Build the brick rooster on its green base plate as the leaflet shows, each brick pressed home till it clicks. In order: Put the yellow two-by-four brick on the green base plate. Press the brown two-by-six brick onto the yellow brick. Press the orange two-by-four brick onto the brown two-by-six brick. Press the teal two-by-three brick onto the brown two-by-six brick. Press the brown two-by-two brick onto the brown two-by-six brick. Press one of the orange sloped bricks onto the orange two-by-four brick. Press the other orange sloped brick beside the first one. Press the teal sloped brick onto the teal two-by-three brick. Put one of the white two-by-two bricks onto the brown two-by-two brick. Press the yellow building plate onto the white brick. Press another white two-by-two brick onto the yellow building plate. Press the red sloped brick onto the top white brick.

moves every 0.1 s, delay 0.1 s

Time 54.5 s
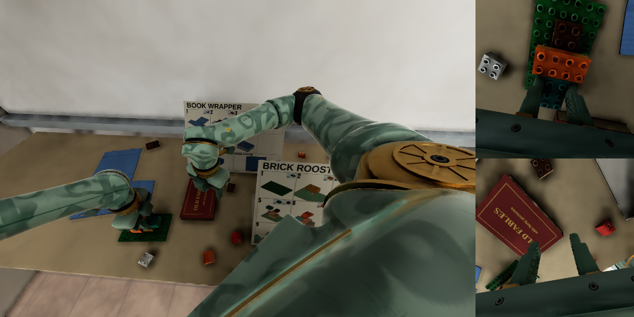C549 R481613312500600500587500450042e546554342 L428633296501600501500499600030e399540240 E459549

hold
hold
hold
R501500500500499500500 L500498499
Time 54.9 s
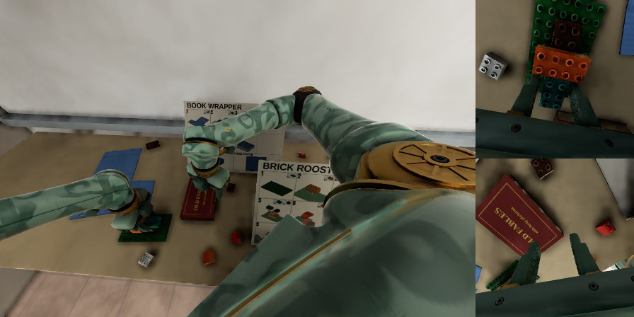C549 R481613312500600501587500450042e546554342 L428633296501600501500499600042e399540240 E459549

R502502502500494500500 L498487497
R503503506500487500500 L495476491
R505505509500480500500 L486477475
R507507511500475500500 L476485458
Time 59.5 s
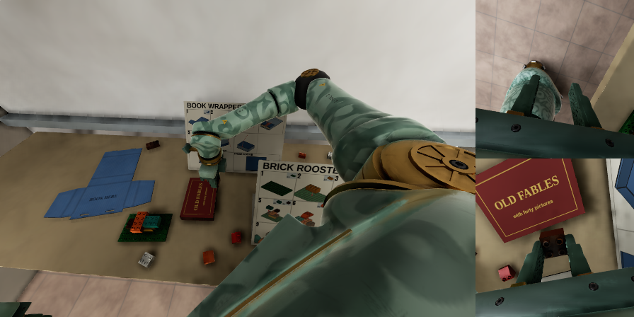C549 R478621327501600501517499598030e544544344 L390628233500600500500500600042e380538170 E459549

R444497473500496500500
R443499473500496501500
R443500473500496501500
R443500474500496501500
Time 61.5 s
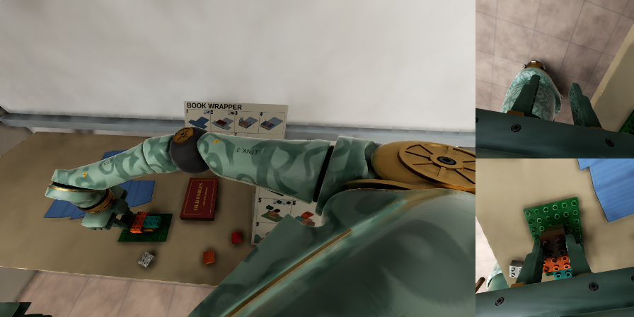C549 R410630296500600500500500600030e480555301 L390628233500600500500500600042e380538170 E459549

hold
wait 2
R501499500
hold
R501499500
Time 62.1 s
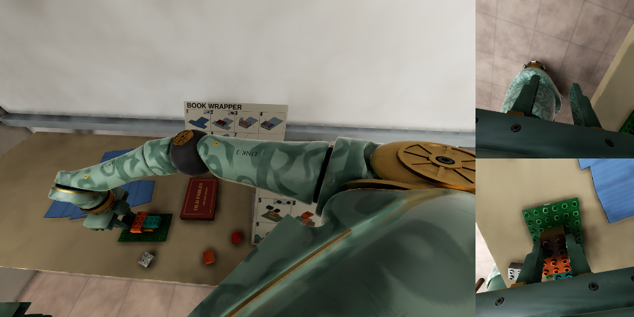C549 R411631296500600500500500600030e480555301 L390628233500600500500500600042e380538170 E459549

hold
hold
R503501500
R505503500500501500500
R504503500
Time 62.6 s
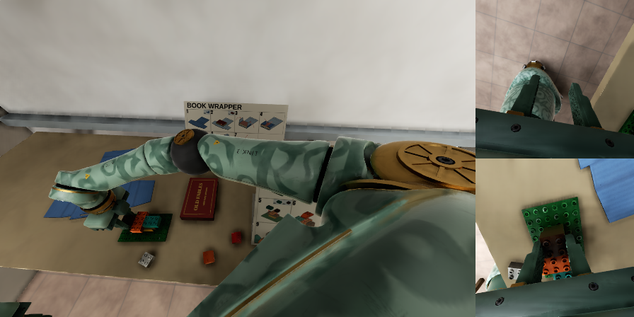C549 R411631296500600500500500600030e480555302 L390628233500600500500500600042e380538170 E459549

R502502499
R500502499
hold
hold
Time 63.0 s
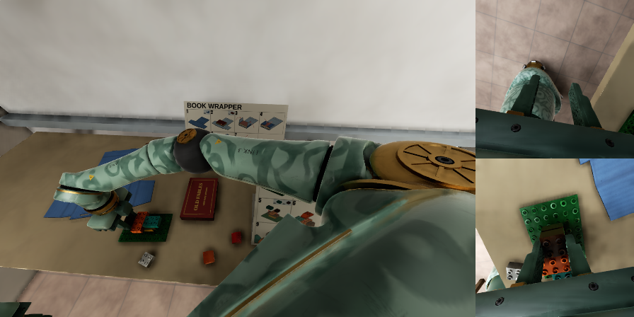C549 R412632296500600500501500600030e481556303 L390628233500600500500500600042e380538170 E459549

R501501499
hold
R502501500
R501501500
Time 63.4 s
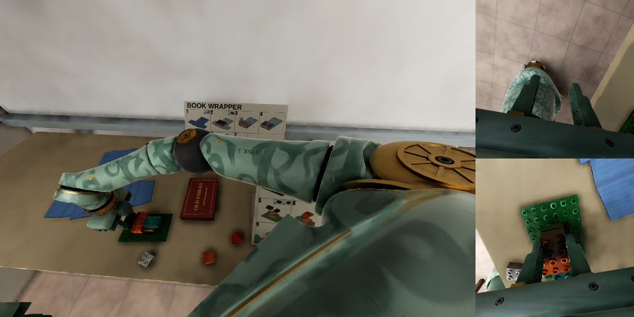C549 R412632296500600501501499600030e481556303 L390628233500600500500500600042e380538170 E459549

R500501501
R500504500
R500508500
R500510499
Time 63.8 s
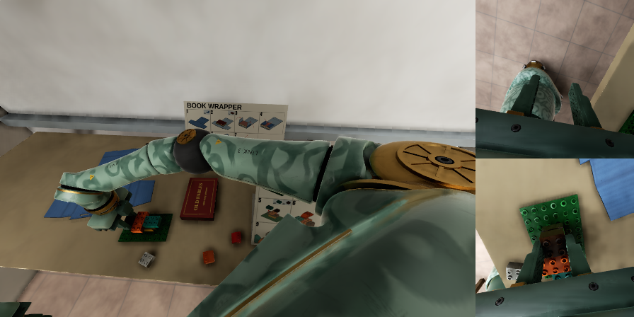C549 R412632296500600500501500600030e481556303 L390628233500600500500500600042e380538170 E459549

R500510499
hold
R500511500
hold
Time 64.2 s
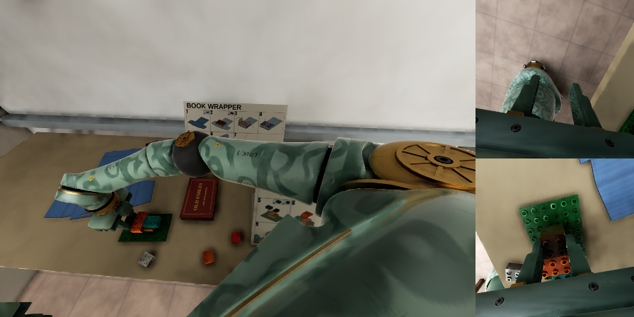C548 R412633296500600500501500600030e480557302 L390628233500600500500500600042e379538170 E459549

hold
R500505500
R500501499
R500500499
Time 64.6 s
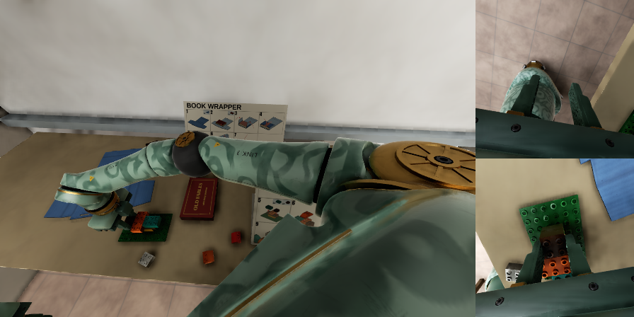C548 R412633296500600500501500600030e480557302 L390628233500600500500500600042e379538170 E459549

R501499499500500501512
hold
R500499500
hold
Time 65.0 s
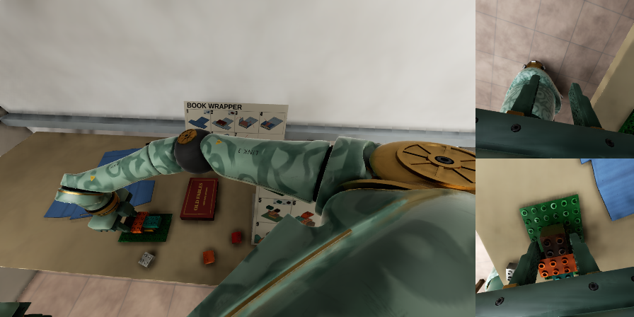C549 R412632295500600500501500600042e481556303 L390628233500600500500500600042e380538170 E459549

R501497500 L500500500500501500500
R503486502 L500500500500506500500
R508476508 L501499500500513500500
R523477521 L503499500500520500500
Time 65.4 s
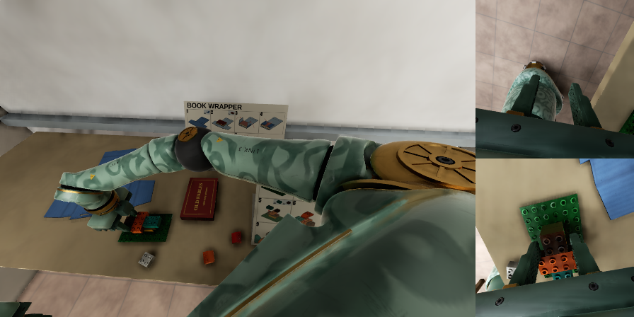C549 R413630296499600500501500600042e482555305 L390628233500600500504500600042e380538170 E459549

R538484534 L506500502500525500500
R546491542 L513500506500527500500
R548495543 L521499510500528500500
R547498541 L527499512500528500500
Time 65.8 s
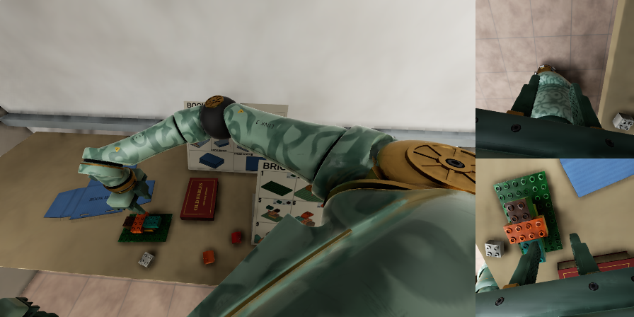C549 R426623309499600501501499600042e495548323 L393628234500600500538500592042e379538171 E459549

R547501542 L532500514500527500500
R547507542 L536500517500527499500
R545513540 L538499518500528499503
R537514533 L539499518501528500500e500500540
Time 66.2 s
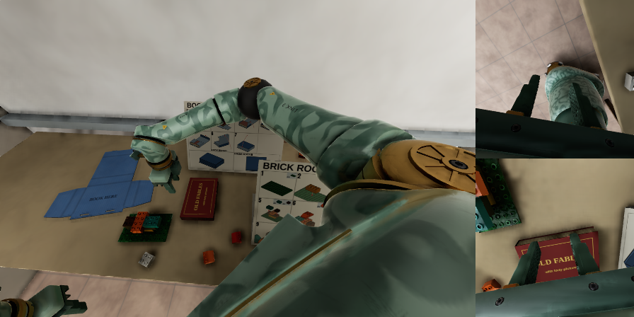C549 R446623327499600501501499600042e515546337 L406628240500600500572500569042e378540182 E459549

R527511524500500499500 L540499518501527500500e503501544
R515506513 L541499518500527500500
R505501504500500499500 L541500519500528500500
L541500519500528499500
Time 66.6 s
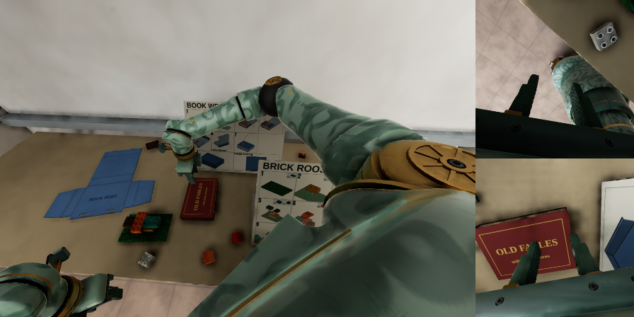C549 R458628338499600500501500600042e526547341 L424628248499600500594500533045e379540201 E459549

L540499519500527499500
R500500499 L540499519500527500500
L541500518500528500500
L541500519500528499500
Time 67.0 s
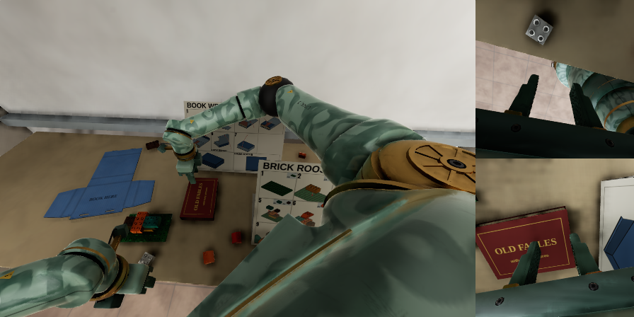C549 R458628338500600500501500600042e526547341 L442628257500600500600500492045e386542221 E459549

L540500519501527499500
L539499518501527500500
L538499517500527500500
L535500516500527500500
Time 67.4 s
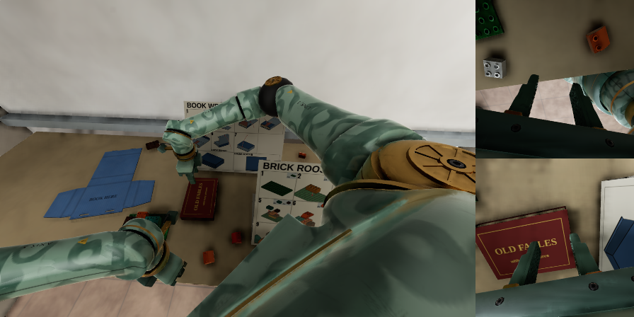C549 R458628338500600500501500600042e526547341 L460628265500600500587500451045e398545239 E459549

L532500515500528499500
L527500513500528499500
L521500510501528500503
L513501506501527500500
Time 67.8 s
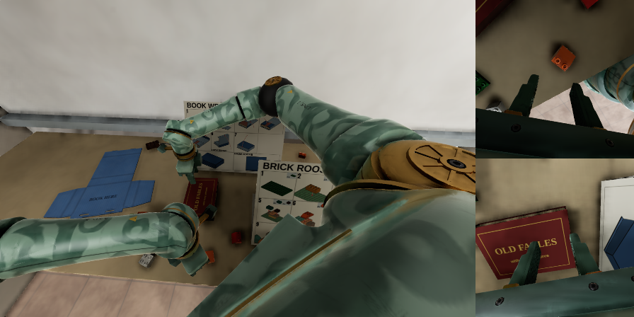C549 R458628338500600500501500600042e526547341 L474628271500600499560499420045e409547249 E459549

L505504502500526500500
L501511500500520500500
L500516499500512500500
L500511499500506500500
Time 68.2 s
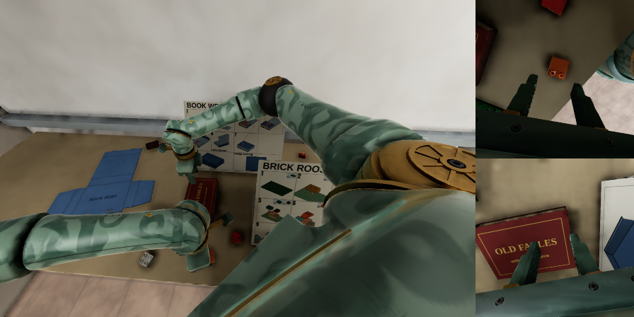C549 R458628338500600500501500600042e526547341 L477630273500600500526500404048e413550250 E459549

hold
hold
hold
L503510498501498500500
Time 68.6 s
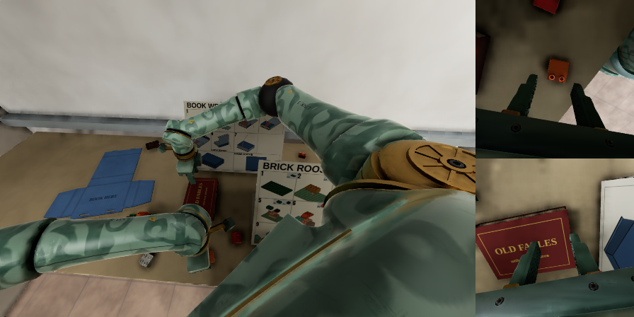C549 R458628338500600500501500600042e526547341 L477633273500600500521500402048e413553250 E459549

L505521497501496499500e504520497
L504525497e505523496
L502522499500499500500e505518496
L501513499
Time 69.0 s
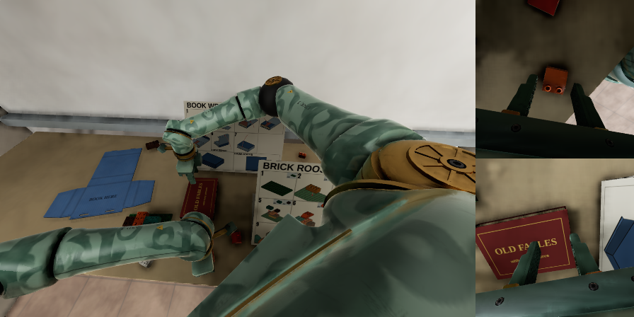C549 R458628338500600500501500600042e526547341 L479642272501600500525500403048e414559249 E459549

hold
hold
L500499500500500500460
L500499500500500500460
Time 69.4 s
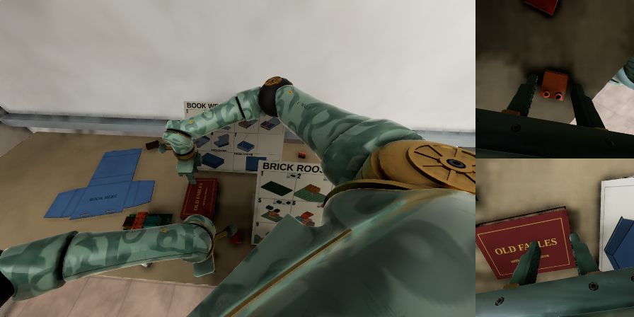C549 R458628338500600500501500600042e526547341 L479644272500600500525500403048e415562248 E459549

L500499500500500500460
L500500500500500500490
L500500500500500500490
L501500500500500500490
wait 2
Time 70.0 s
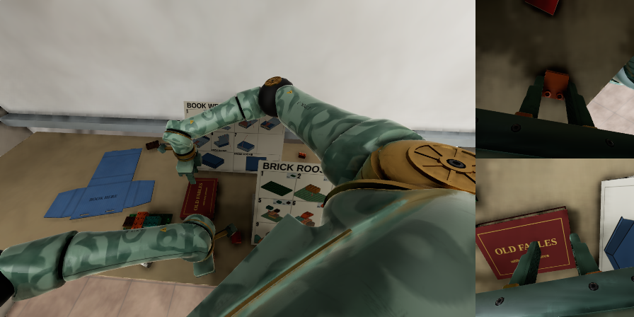C549 R458628338500600500501500600042e526547341 L479644272500600500525500403030e415562249 E459549

L500499499
hold
hold
L500500500
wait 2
L498486500500502500500
L494473501500505500500
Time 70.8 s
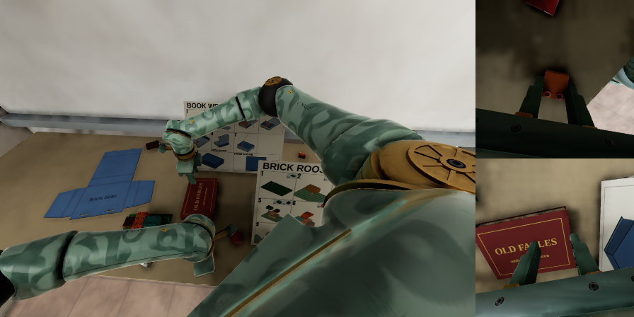C549 R458628338500600500501500600042e526547341 L479644272500600500525500403030e415562249 E459549

L484473504498514501500
L474479507497523501500
L467483509497528501500
L466485509497528501500
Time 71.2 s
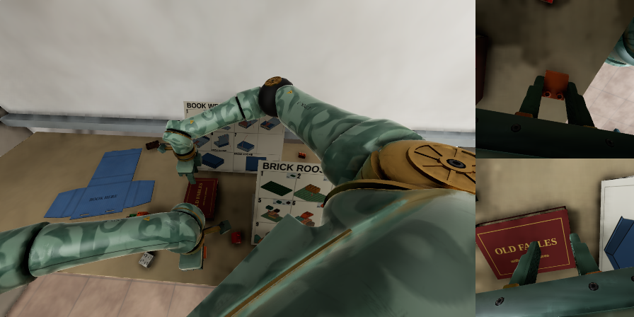C549 R458628338500600500501500600042e526547341 L472634274499600498504498400030e410553248 E459549

L466487510497529501500
L467487510498529500500
L467487510498529500500
L467487511498528499500
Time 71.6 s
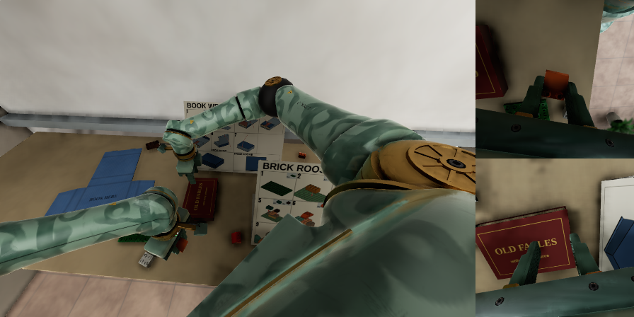C549 R458628338500600500501500600042e526547341 L457628278497600495462495408030e402549242 E459549

L467486511499528499500
L468485511500529499500
L469485511500529498500
L469487511500529498500
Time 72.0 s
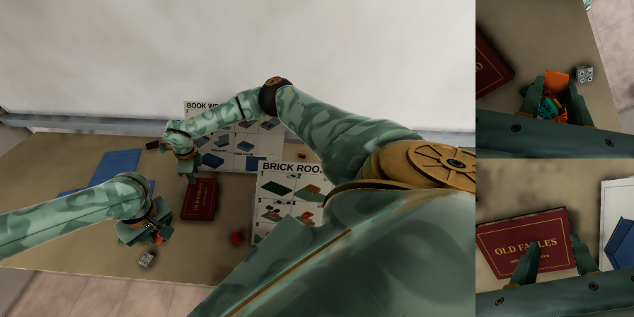C549 R458628338500600500501500600042e526547341 L443622283497600495427494432030e396546236 E459549

L470491511501529498500
L470496511502529498500
L470499511503528498500
L473503510503527498500
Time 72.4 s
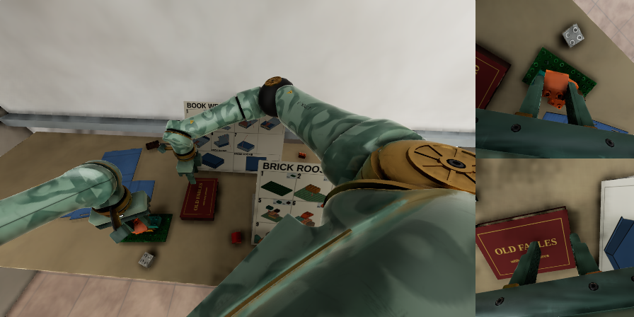C549 R458628338500600500501500600042e526547341 L429618289498600497405497469030e392548230 E459549

L481512507502520499500
L489518504501512500500
L495513501501506500500
hold
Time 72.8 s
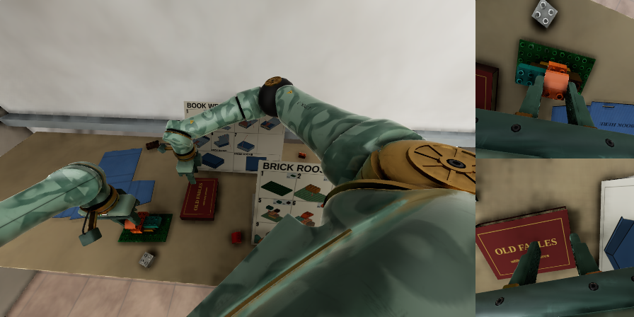C549 R458628338500600500501500600042e526547341 L420622292500600500400500498030e391553226 E459549

hold
hold
L501503501500499500500
L502507501
